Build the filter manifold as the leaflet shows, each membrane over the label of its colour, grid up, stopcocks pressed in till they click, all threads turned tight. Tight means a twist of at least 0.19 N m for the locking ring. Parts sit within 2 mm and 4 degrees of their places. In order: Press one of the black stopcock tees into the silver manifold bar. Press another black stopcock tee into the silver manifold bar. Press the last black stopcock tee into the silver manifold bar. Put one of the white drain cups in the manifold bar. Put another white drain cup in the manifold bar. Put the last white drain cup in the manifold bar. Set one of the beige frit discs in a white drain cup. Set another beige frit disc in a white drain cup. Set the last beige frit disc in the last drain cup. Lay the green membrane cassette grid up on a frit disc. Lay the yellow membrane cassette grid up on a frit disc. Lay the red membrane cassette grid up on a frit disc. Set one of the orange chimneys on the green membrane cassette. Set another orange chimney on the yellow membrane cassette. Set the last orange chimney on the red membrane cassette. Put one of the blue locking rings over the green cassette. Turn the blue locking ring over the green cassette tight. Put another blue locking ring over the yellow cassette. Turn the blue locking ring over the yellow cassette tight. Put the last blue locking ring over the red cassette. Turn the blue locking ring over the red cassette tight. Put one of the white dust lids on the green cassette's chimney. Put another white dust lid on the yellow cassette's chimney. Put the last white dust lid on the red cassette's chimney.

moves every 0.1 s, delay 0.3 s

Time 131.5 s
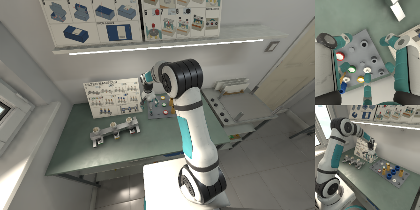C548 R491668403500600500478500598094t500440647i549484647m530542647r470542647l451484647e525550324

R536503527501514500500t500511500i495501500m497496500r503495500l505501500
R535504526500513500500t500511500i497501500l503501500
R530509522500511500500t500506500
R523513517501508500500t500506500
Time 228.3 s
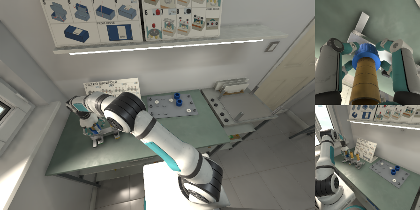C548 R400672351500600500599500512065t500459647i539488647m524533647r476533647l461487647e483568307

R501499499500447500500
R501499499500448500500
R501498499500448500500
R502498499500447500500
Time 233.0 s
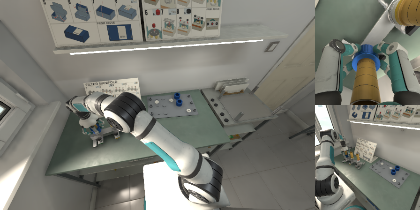C548 R400672351500600500495500400053t500464646i531490647m519526646r480528647l465490646e483568307

R502498501500553499500
R503498501500553500500
R503498502500553500500
R504498502500553499500
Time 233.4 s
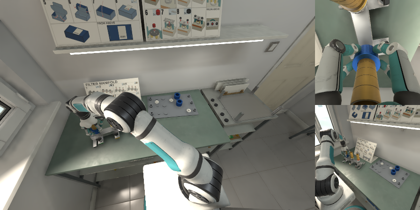C548 R400672351500600500425500433053t500464646i531490647m519526646r480529647l464490646e483568307

R504498501500553499500
R504498501501552499500
R504498501501552499500m493492496r505488496
R505498501500553500500
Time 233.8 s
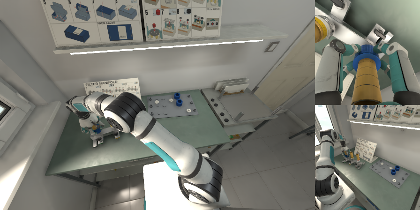C548 R400672351500600499400500506053t500465646i531491647m519527647r481529647l465490646e483568307

R505498500500553500500
R505498500500553500500
R504498500500553499500
R504498499500553499500
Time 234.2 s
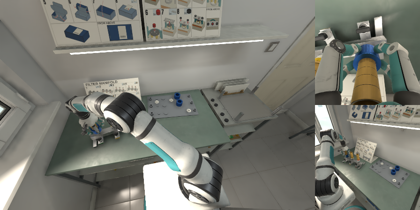C548 R400672351500600500434500575053t500465646i532491648m520527647r481529647l466490646e483568307

R504498499500553500500t500505499m491491496l506501498
R504498499500553500500
R504498499500553499500
R504498498500552499500
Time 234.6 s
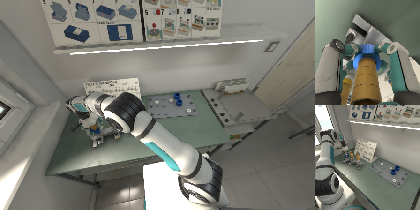C548 R400672351500600500506500600053t500464646i533490648m520527647r481528647l467489646e483568306

R503498498500552500500m493493496r504491496l506504498
R503498498500553500500
R503498498500553500500
R502498498500553499500
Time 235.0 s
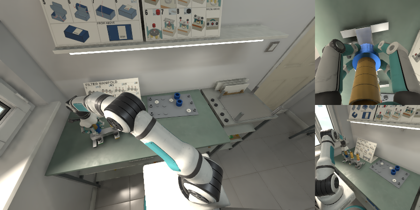C548 R400672351500600500581500558052t500463647i533490648m519526647r481527647l466488646e483568306

R502498498500541499500
R502498499500520500500i487503495m494493497r506492497
hold
hold
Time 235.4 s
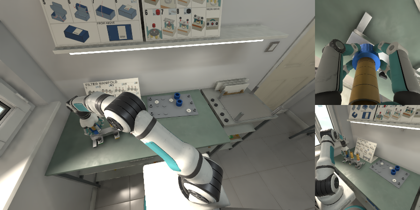C548 R400673351500600500599500485052t500463647i532490648m519526646r480527647l466488646e483568306

Rt500505498i490502496m496495497r505494497l505503498
Rt500502499i497501499m499498499r502498499l502501499
Rt500499500i501500500m500501500r500501500l499500500
hold
Rt500499500m500501500r499501500l499500500
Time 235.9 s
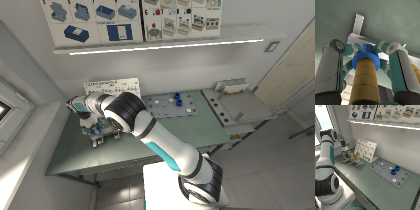C548 R400673351500600500597500476053t500462646i533489648m519526646r480527647l465487646e483568307

R501498499t500499500i501500500m501501500l499500500
Rt500497500i503499500m502502500r498502500l497499500
Rt500496500i504498500m503503500r498503500l496499500
Rt500498500i504498500m503504500r497504500l497499500
Ri504499499m503504500r498504499l499500500
R501499499500497500500t500501500
R501499499500479500500i501500499l501501500
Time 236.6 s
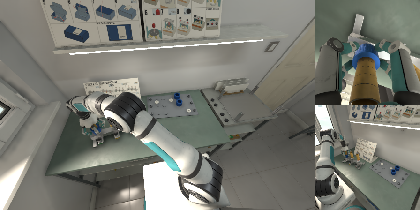C548 R400672351500600500597500476063t500458647i537488648m522530647r477531647l461486647e483568307

R502499499500459500500t500501500m501501500
R502498499500449500500
R501498499500448500500
R501498499500448500500
